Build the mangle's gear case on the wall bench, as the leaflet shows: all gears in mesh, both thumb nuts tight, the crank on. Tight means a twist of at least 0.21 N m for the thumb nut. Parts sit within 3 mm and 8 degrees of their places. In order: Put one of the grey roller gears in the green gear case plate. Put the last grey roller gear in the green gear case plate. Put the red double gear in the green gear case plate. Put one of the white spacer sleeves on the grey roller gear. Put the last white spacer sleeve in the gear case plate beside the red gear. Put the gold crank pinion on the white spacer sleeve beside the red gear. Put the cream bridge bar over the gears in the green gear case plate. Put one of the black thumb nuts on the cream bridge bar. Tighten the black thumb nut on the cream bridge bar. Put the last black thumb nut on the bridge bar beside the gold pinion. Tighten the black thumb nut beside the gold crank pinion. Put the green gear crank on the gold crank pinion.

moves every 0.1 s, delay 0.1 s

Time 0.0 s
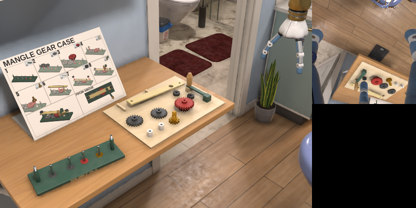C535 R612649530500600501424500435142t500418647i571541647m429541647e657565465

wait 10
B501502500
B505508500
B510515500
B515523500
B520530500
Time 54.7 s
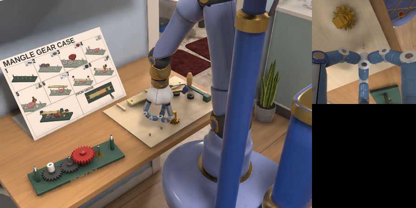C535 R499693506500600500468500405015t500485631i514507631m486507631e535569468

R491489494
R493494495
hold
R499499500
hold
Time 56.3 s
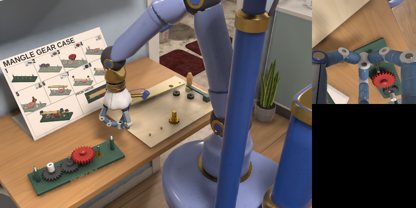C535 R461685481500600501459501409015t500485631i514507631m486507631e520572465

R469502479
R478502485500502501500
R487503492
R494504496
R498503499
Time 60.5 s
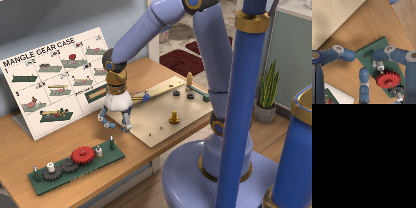C535 R472687489499600500452500412031t500476632i521512632m479512632e528569464

R552500536500502499500
R552500537500502499500
R551499537500502499500
R549500535501502499500
R545500531501502499500
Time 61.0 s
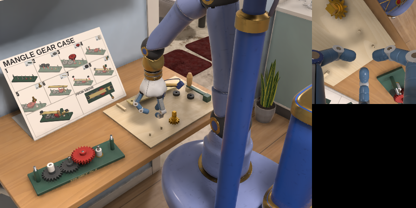C535 R500687508500600499449499414031t500476632i521512632m479512632e537567464

R535501525
R525502518
R514504511
R507504505
R502503502
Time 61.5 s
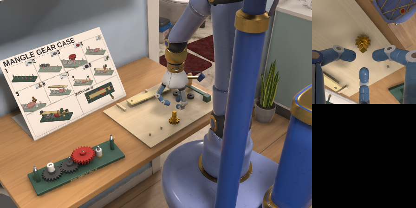C535 R514688518500600500448500415031t500476632i521512632m479512632e539568467

R500501500500501500500
R500500500
hold
R500502500
R497512500
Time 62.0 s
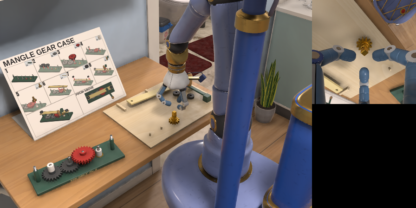C535 R514689518500600500447500415031t500476632i521512632m479512632e539568467

R495523500501499500500
R496528500
R498527499t500503500i498499500m502498500
R500520500t500506500i496498500m504497500
R500513500
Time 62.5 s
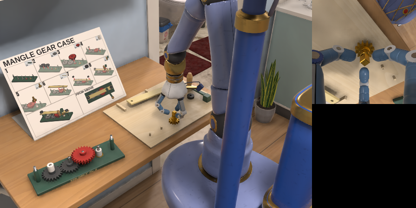C535 R513701518500600500448500415029t500478632i520512632m480512632e536572477

R500506500i496498500m504498500
Rt500503500i496498500m504498500
Ri496498500m504498500
Rt500503500i496497500m504498500
Rt500504500i501500500m504497500
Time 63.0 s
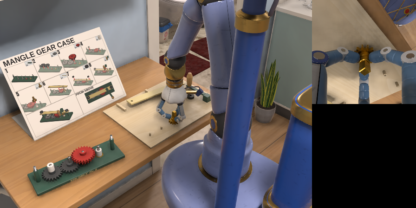C535 R513703518500600500448500415017t500484632i515509633m486508633e535573479

Rt500499500i499499499m501499499
Rt500502498i495497496m505497496
R500500500
R500494500t500503498i494497497
R500486500t500504498i493497497m506497497
R498476498i493496496m506497496
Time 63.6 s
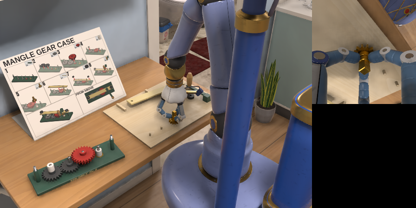C535 R513701518500600501448500415016t500484632i515508633m487507632e536572476

R496468497t500505497i492496496m507497496
R493472495i491495495m508496495
R490481493t500506496i491495494m509496494
R491489494499500500500t500507496i490495493m510496494
R494493496t500507495i489494492m510495493
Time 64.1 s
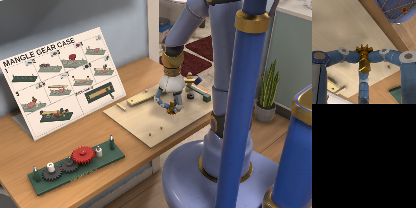C535 R509689515500600501448501415016t500484633i514508633m486507633e538568466

R497497498t500508495m511495493
Ri488493491m512495492
hold
hold
R494493495
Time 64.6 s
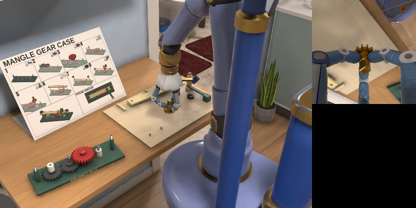C535 R508688515500600500448500415016t500484633i514508633m487507633e538568466

R485486489500499500500
R471486479499498500500
R459489471499498499500
R452494466499498499500
R450497464499497500500
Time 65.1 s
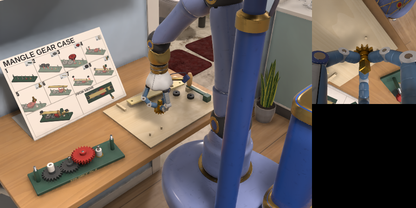C535 R494683505501600500450500414016t500484633i515508633m487507633e535567461

R450499463498497500500
R449499463498497500500
R448499463499497500500
R449500464499497500500
R453501466498497500500
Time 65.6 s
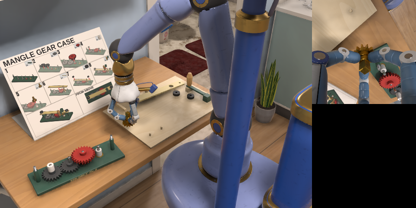C535 R467682486502600498455500411016t500484633i515508633m487508633e524570464

R458501470
R467501476499498501500
R476502483
R486503491
R493503495
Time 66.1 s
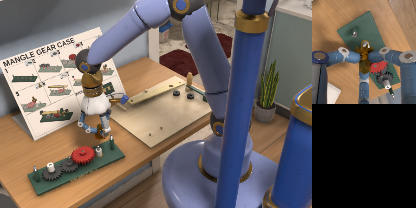C535 R449683474503600497458498409016t500484633i515508633m487508633e513575466

R498502498
hold
hold
hold
R500508500
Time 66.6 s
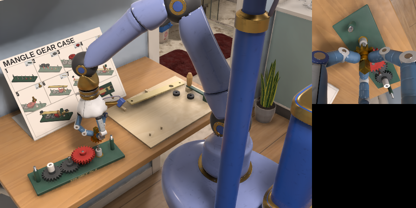C535 R448684473502600497458498409016t500484633i515508633m487508633e513575467

R500516501500501500500
R500518501
R500514500m511494493
R500512499
R500511500
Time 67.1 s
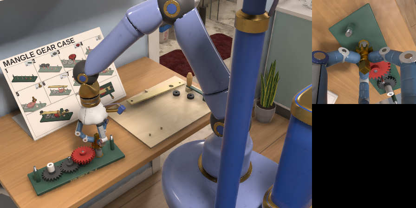C535 R448692473502600496457498410015t500484633i514508633m487508633e509578469

R500510501
R501508500
R501504500
hold
hold
